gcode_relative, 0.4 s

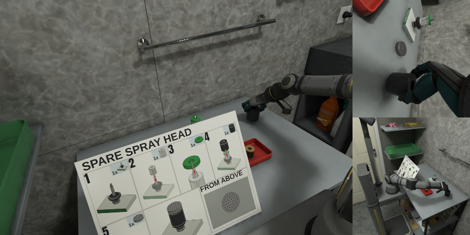R 601 -243 65, 44 -31 -84, 58 82 0, 47, tips 13 10 105, 18 71 105, 3 70 105. Base. Camera 4 336 575, 79 -28 -55, -40 -91 -10

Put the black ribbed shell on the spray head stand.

G91 G1 X2.6 Y33.5 Z53.7 A-0.1 B0.0 C4.9 S34.1
M100 (thumb) -2.6 -22.2 7.5
M100 (index) -0.2 15.3 4.0
M100 (middle) -0.3 7.9 2.3
